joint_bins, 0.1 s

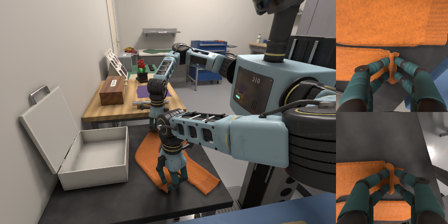R joints 106 43 -117 110 -84 71 -1, 442 -164 816, 0 0 -100, -45 -89 0, 10, tips 19 -13 131, 19 13 131, -19 13 131, -19 -13 131. L joints 106 41 -117 110 96 -71 5, 436 149 816, 0 0 -100, -50 87 0, 8, tips 19 12 131, 19 -12 131, -19 -13 131, -19 13 131. Torso joints 599. Base. Camera 516 534 1267, -15 -88 -45, -99 17 0

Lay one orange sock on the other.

128 127 128 127 128 128 128 1 128 129 128 128 127 128 128 127 128 128 129 128 128 127 128 127 128 128 128 0 128 127 128 128 128 128 128 128 128 128 127 128 128 128 128 128
